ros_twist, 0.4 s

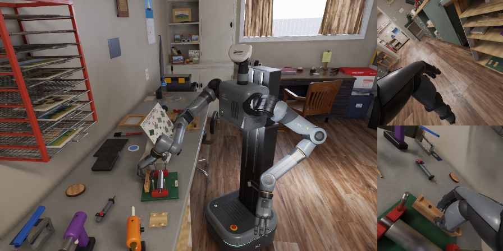R 679 46 813, 0 1 -100, 95 -31 0, 14, tips 17 31 123, 25 62 124, 6 61 124, -14 61 121. L 240 435 634, 0 0 -100, -71 -70 0, 96, tips 17 13 122, 29 -106 123, 6 -107 125, -18 -107 121. Base. Camera 902 1078 1568, -38 -83 -41, -90 43 -4

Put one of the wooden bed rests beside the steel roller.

right_twist: {linear: {x: 0.001, y: 0.001, z: -0.024}, angular: {x: 0.00, y: 0.00, z: 0.00}}
right_gripper: {position: 0.000}
right_thumb: {thumb_x: 0.000, thumb_y: 0.000, thumb_z: 0.000}
right_index: {index_x: 0.000, index_y: 0.000, index_z: 0.000}
right_middle: {middle_x: 0.000, middle_y: 0.000, middle_z: 0.000}
right_ring: {ring_x: 0.000, ring_y: 0.000, ring_z: 0.000}
left_twist: {linear: {x: 0.000, y: 0.000, z: 0.000}, angular: {x: 0.00, y: 0.00, z: 0.00}}
left_gripper: {position: 0.096}
left_thumb: {thumb_x: 0.000, thumb_y: 0.000, thumb_z: 0.000}
left_index: {index_x: 0.000, index_y: 0.000, index_z: 0.000}
left_middle: {middle_x: 0.000, middle_y: 0.000, middle_z: 0.000}
left_ring: {ring_x: 0.000, ring_y: 0.000, ring_z: 0.000}
cmd_vel: {linear: {x: 0.000, y: 0.000}, angular: {z: 0.000}}
